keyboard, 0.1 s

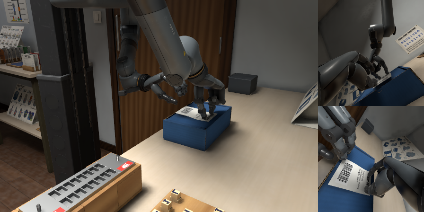R 153 290 739, 11 99 -8, 76 -3 65, 17, tips 17 24 124, 26 69 125, 6 44 75, -13 40 67. L 58 263 815, 69 54 -49, -44 84 31, 23, tips 16 -26 123, 25 -66 125, 6 -66 125, -14 -66 121. Base. Camera 376, 0 34 94, 100 1 0

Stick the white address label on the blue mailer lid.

R> x3 L> d7 r7 w17 x1
